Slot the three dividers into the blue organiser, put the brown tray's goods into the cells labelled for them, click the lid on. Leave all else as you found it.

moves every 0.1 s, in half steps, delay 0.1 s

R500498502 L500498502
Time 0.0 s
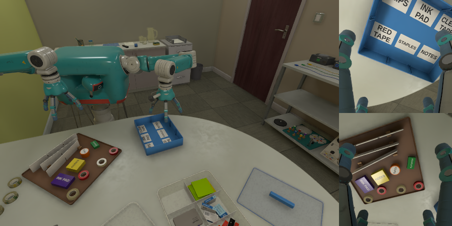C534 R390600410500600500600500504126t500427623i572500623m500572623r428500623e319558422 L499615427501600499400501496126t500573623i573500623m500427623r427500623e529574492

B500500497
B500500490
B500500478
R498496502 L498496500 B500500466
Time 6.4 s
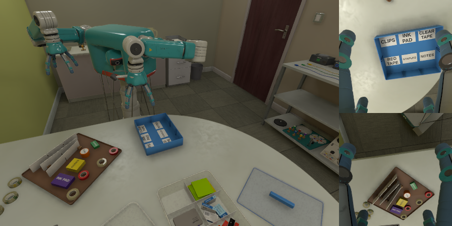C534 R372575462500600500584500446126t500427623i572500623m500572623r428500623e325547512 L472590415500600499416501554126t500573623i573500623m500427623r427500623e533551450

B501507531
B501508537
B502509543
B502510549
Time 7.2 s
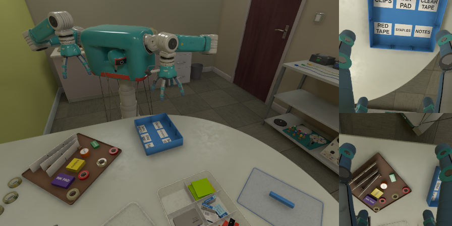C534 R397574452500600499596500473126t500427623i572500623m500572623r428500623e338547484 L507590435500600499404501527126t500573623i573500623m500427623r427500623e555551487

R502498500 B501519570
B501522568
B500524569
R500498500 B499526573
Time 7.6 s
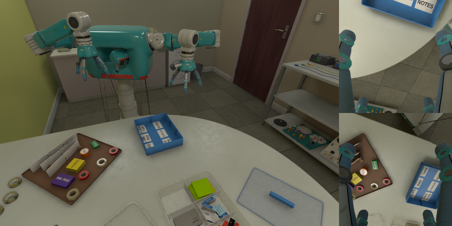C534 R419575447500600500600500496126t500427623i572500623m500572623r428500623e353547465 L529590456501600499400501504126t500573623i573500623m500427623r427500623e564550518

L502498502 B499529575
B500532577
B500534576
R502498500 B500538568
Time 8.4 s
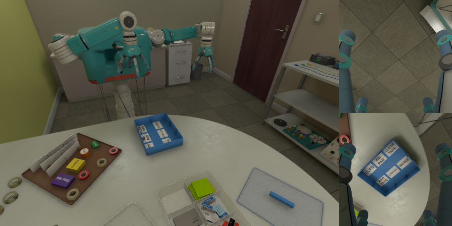C534 R466575454500600500589500545126t500427623i572500623m500572623r428500623e400547438 L558590516501600499411501455126t500573623i573500623m500427623r427500623e558550587

B499552558
L500498500 B500554562
B502556559
B504558559
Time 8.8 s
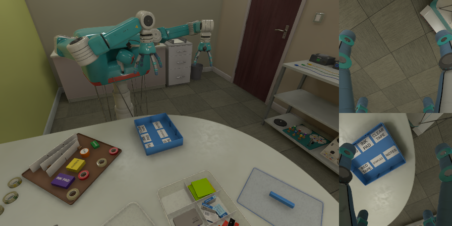C534 R479575462500600500581500559126t500427623i572500623m500572623r428500623e415547435 L560590538501600499419500441126t500573623i573500623m500427623r427500623e549550606

B506560562
B508562543
B508564532
B507565525
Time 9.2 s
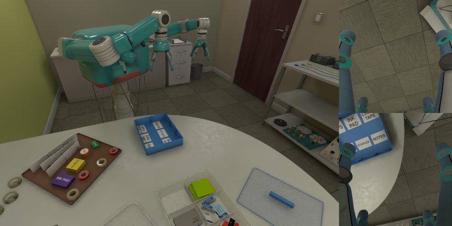C534 R497575475501600500565500576126t500427623i572500623m500572623r428500623e442547435 L558590567501600500435501424126t500573623i573500623m500427623r427500623e530550633

L500498500 B506567518
B506568511
B505569504
R498498498 L500498498 B504570498
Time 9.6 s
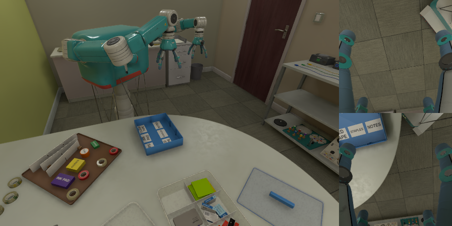C534 R503575480500600500558500581126t500427623i572500623m500572623r428500623e451547436 L556590578501600500442501418126t500573623i573500623m500427623r427500623e523551640

L498496498 B503570497
hold
hold
hold
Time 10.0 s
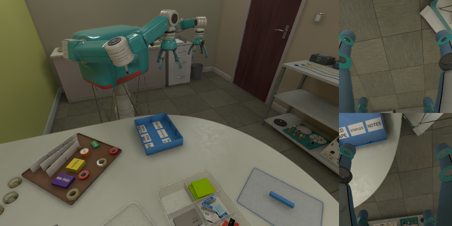C534 R503575479500600500559500581126t500427623i572500623m500572623r428500623e452547435 L557590576501600500442501419126t500573623i573500623m500427623r427500623e524551640

hold
hold
hold
hold
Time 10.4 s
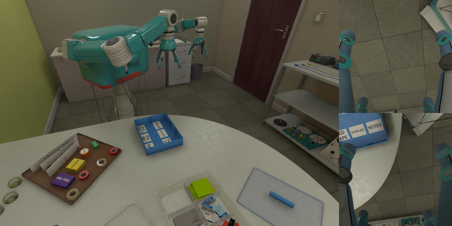C534 R503575479501600500559500581126t500427623i572500623m500572623r428500623e452547435 L557590576501600500441501419126t500573623i573500623m500427623r427500623e524551640

L498498502
hold
hold
R489504482500502500500t500502500i498500500m500498500r502500500e486496478 B500500501
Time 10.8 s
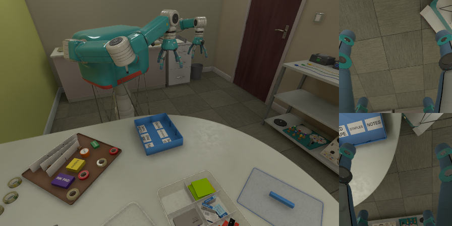C534 R503575479500600500559500581126t500427623i572500623m500572623r428500623e452547435 L557590576501600500441501419126t500573623i573500623m500427623r427500623e525551639

R477510463500504500500t500511500i489500500m500489500r511500500e473488460 L497498505
R467520443500504500500t500512500i488500500m500488500r512500500e451472440 L496498513500498500500
R450522415500510498500t500511500i489500500m500489500r511500500e426462416 L494496509
R438532391502514500500t500507499i490500499m500490499r510500499e408472409 L502496489
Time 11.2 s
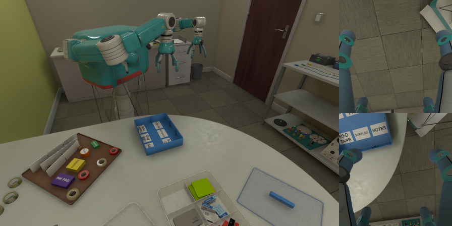C534 R499578472501600499560500580111t500438624i562500624m500562624r438500624e448544428 L555590581501600500444500417126t500573623i573500623m500427623r427500623e521550643

R429536389500514502500t500506500i489500500m500489500r511500500 L504498487
R423534398500514502500t500505500i489500500m500489500r511500500 L500498498500502500500
R418530405500514500500t500506500i490500500m500490500r510500500 L498496500
R412532408500514500500t500507500i496500500m500496500r504500500
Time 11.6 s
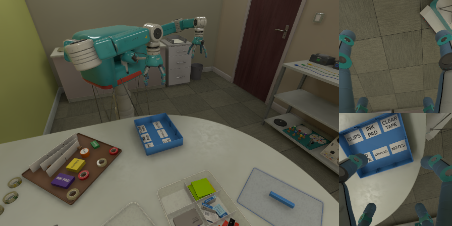C534 R481587446501600500569499573090t500446623i549500623m500549623r451500623e422545405 L556590579501600500443501418126t500573623i573500623m500427623r427500623e522551642

R409532413500514500500t500508500i496500500m500496500r504500500
R404532420500514502500t500499500i498500500r502500500
R399530427500512502500t500506500i484500498m500484498r516500498e376498476
R395530434498512500500t500500499i498500500m500498500r502500500e370494487
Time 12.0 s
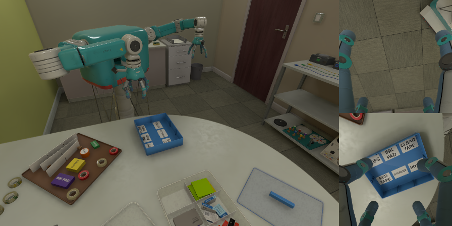C534 R461594428500600501576499565080t500451623i544500623m500544623r456500623e395547397 L556590578501600500443501418126t500573623i573500623m500427623r427500623e522551641

R394530440498514500500t500504500i501500500m500501500r499500500e372498499 L499498504
R388528445500514500500t500502500
R384526452500514500500
R379526459500514500500 L498496500
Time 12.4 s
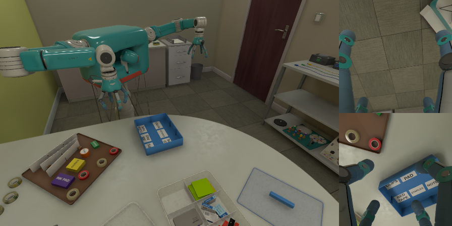C534 R437601415501600500582499557076t500455623i544500623m500544623r456500623e366544399 L556590578501600500443501418126t500573623i573500623m500427623r427500623e522551641

R376524465500512502500
R375522472500512502500
R376522476500512500500
R374522480500514500500
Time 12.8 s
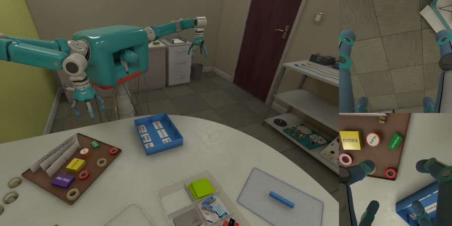C534 R410607409501600500587499549076t500455623i544500623m500544623r455500623e342531415 L556590578501600500443501418126t500573623i573500623m500427623r427500623e522551641

R371522481498514500500e434440597
R373520482498512502500
R375520482500512502500
R377520483500512500500
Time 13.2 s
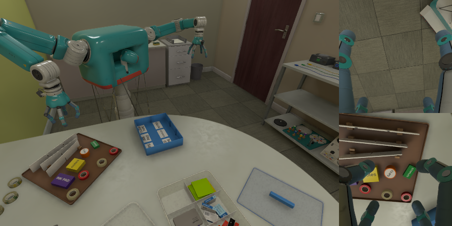C534 R383612405500600500591500540076t500455623i545500623m500544623r455500623e330519435 L556590579501600500443501418126t500573623i573500623m500427623r427500623e522551641

R385518484500510500500
R410514488500508502500
R442510492500506502500
R471504497
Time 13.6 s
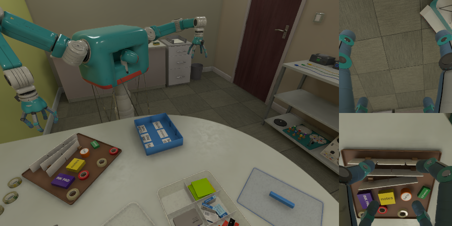C534 R364616403500600500594500535076t500455623i545500623m500544623r455500623e327516444 L556590578501600500443501418126t500573623i573500623m500427623r427500623e522551641

hold
hold
hold
hold
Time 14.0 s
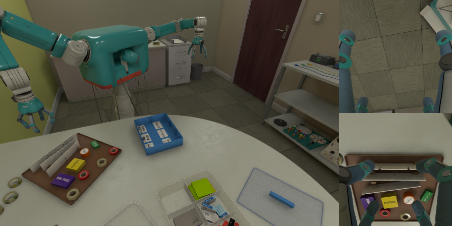C534 R362616402500600500594500534076t500455623i545500623m500544623r455500623e327515445 L556590578501600500443501418126t500573623i573500623m500427623r427500623e522551641

R500498500
hold
R500496500
hold
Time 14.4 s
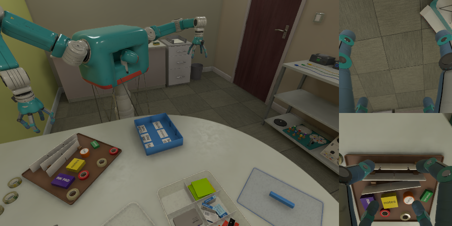C534 R362616402500600500594500534076t500455623i545500623m500544623r455500623e327515445 L556590579501600500443501418126t500573623i573500623m500427623r427500623e522551641

hold
R500498500
hold
R504506497t500508500i492500500m500492500r508500500
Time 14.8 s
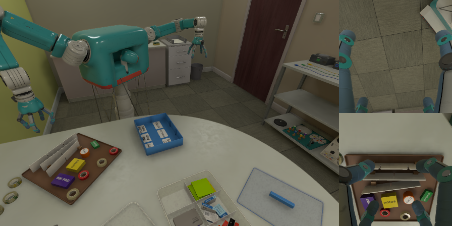C534 R363616402500600500594500534076t500455623i545500623m500544623r455500623e327515445 L556590579501600500443501418126t500573623i573500623m500427623r427500623e522551641

R509522494t500512500i488500500m500488500r512500500
R516542489t500512500i488500500m500488500r512500500
R523562484498502500500t500512500i488500500m500488500r512500500
R526566485t500513500i488500500m500488500r512500500
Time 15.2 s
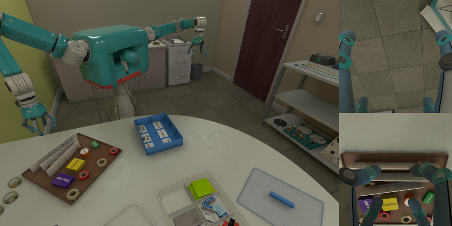C534 R366625400500600500594500534052t500468623i533500623m500533623r467500623e330519435 L556590579501600500443501418126t500573623i573500623m500427623r427500623e522551641

R522552488t500513500i488500500m500487500r512500500
R513530494t500504499i495500499m500495499r505500499
R504512497t500510496i485500494m500485494r515500494
Rt500503500i496500500m500496500r504500500
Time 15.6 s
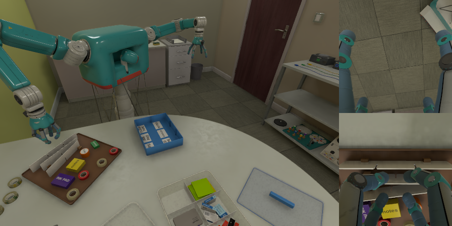C534 R369633398500600500594500534032t500478623i523500623m500523623r477500623e333523428 L556590578501600500443501418126t500573623i573500623m500427623r427500623e522551641

Rt500507497i490500496m500490496r510500496
Rt500515492i479500488m500479488r521500488
Rt500499502i501500502m500502502r499500502
R500500502t500502500i496500499m500496499r504500499
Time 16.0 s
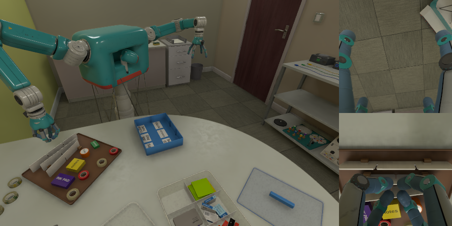C534 R369633398500600499594500534004t500491618i507500616m500508617r493500616e333524427 L556590578501600500443501418126t500573623i573500623m500427623r427500623e522551641

R498516502t500491506i511500507m500511507r489500507
R496536503502500500500t500495502m500507503
R496550501t500495502
R498554500t500503500i499500501m500498501r501500501
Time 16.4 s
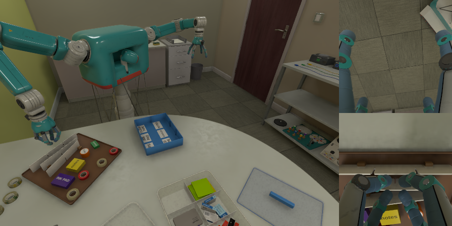C534 R369638399500600500594500533020t500483623i516500623m500516622r484500623e334526425 L556590578501600500443501418126t500573623i573500623m500427623r427500623e522551641

R498542502t500505500i496500500r504500500
R498530500i495500500r505500500
R498522500t500505500i495500500m500495500r505500500
R500518500t500505500i495500500m500495500r505500500
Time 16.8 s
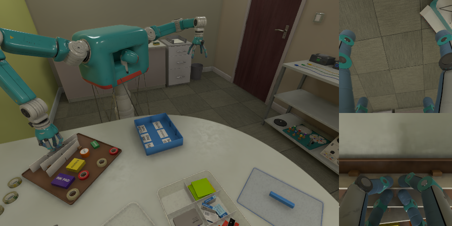C534 R369648399500600500594500533014t500487623i514500623m500514623r486500623e337531419 L556590578501600500443501418126t500573623i573500623m500427623r427500623e522551641

R500510500t500505500i495500500m500495500r505500500
Rt500505500i495500500m500495500r505500500
Rt500499500i495500500m500499500r502500500
Rt500501499i498500499m500498499r503500499
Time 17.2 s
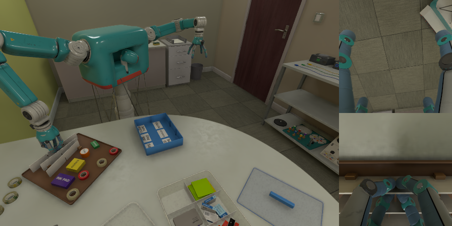C534 R369650399500600500594500533005t500491624i509500624m500510624r490500624e338533417 L556590579501600500443501418126t500573623i573500623m500427623r427500623e522551641

Rt500514491i481500487m500480487r520500487
R500496500t500525482i467500471m500466472r534500471
R500490500t500530474i461500458m500461459r540500458
R500476500i462500460r538500459
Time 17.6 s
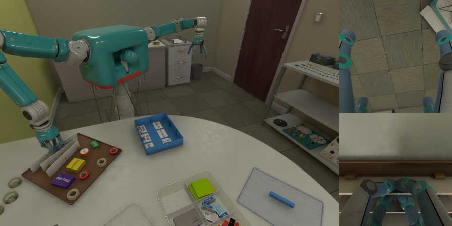C534 R369649399500600500594500534000t500494622i507500622m500507622r493500622e338532417 L556590578501600500443501418126t500573623i573500623m500427623r427500623e522551641

R498460500t500528476
R500446502t500527476e478472536
R509436503
R540436509500492500500
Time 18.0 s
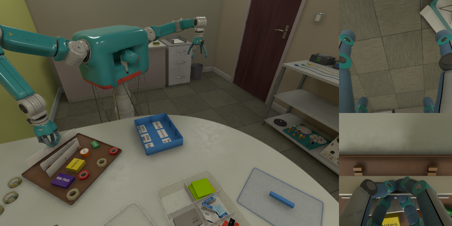C534 R370639399500600500594500533000t500494621i507500622m500507622r493500622e334527424 L556590578501600500443501418126t500573623i573500623m500427623r427500623e522551641

R574446517500482500500
R603466518500478500500
R621482515502476500500
R630492513502476500500
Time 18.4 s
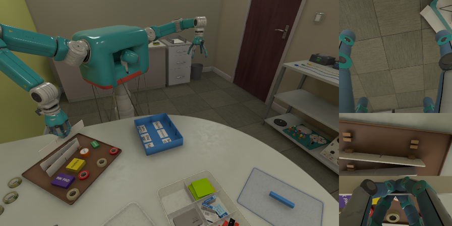C534 R390631402500600500588500547000t500494621i507500622m500507622r493500622e337530419 L556590579501600500443501418126t500573623i573500623m500427623r427500623e522551641

R630498513500476498500
R629498515500476498500
R629498517500476498500
R628498522500476500500e604558443
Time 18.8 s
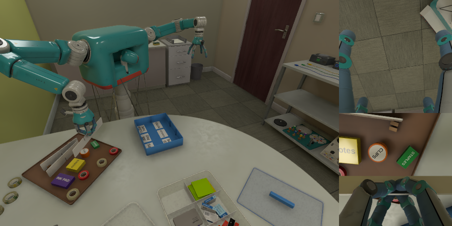C534 R415630405500600501579500561000t500494621i507500622m500507622r493500622e348541407 L556590578501600500443501418126t500573623i573500623m500427623r427500623e522551641

R625498530500476500500
R625498539500474498500
R622498545500474498500
R617498552500476500500
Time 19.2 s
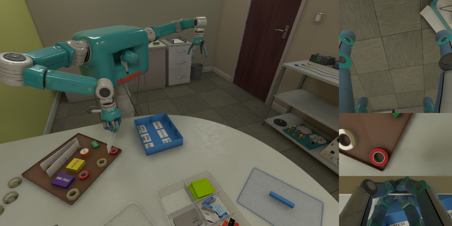C534 R445630413500600501565499576000t500494621i507500622m500507622r493500622e378555396 L556590578501600500443501418126t500573623i573500623m500427623r427500623e522551641

R614498559500476500500
R613500563500476498500
R613502563500476498500e626524524
R610510556500476498500e620520533
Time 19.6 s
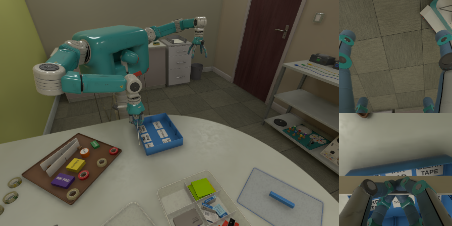C534 R467631424500600501552500585000t500494621i507500622m500507622r493500622e398561396 L556590578501600500443501418126t500573623i573500623m500427623r427500623e522551641

R603514544500478498500
R579514533500484500500
R552510519500490500500t500526478i463500460
R524506510500494498500
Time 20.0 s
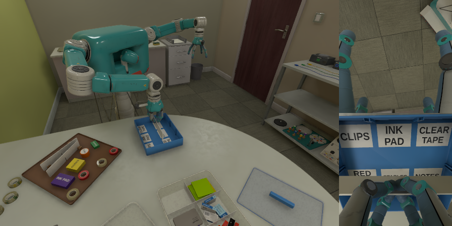C534 R487634433500600501540500592000t500494621i507500622m500507622r493500622e421565404 L557590578501600500443501418126t500573623i573500623m500427623r427500623e522551641

R507500503
hold
hold
hold
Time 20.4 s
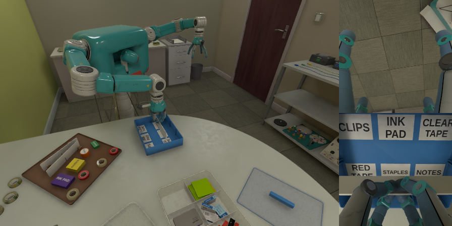C534 R489635433500600500538499593000t500494621i507500622m500507622r493500622e424566405 L556590578501600500443501418126t500573623i573500623m500427623r427500623e522551641

hold
R496496501
hold
hold
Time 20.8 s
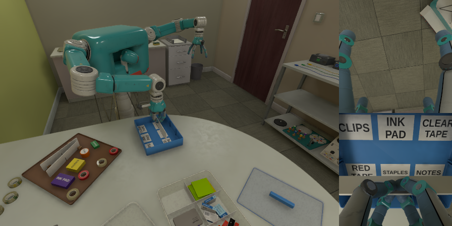C534 R489634433501600500538499593000t500494621i507500622m500507622r493500622e423566405 L556590578501600500443501418126t500573623i573500623m500427623r427500623e522551641

hold
R494508499502500500500
R489518498
R491520497502500500500
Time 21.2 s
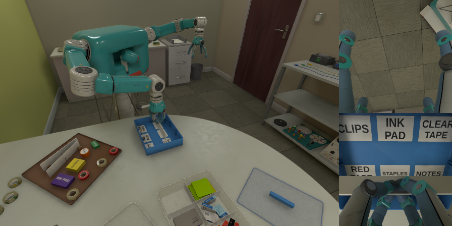C534 R488636433501600501538499592000t500494621i507500622m500507622r493500622e423567405 L556590578501600500443501418126t500573623i573500623m500427623r427500623e522551641

R496518501
R498518502
R500520500
R498526500
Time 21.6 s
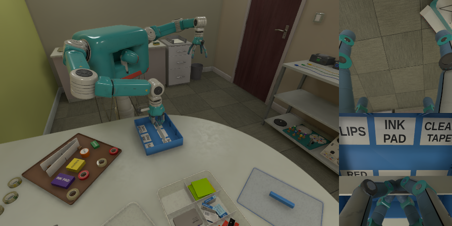C534 R488641433501600502538498593000t500494621i507500622m500507622r493500622e422570405 L556590579501600500443501418126t500573623i573500623m500427623r427500623e522551641

R498532500
R498534500i462500459
R498532500
R498528500
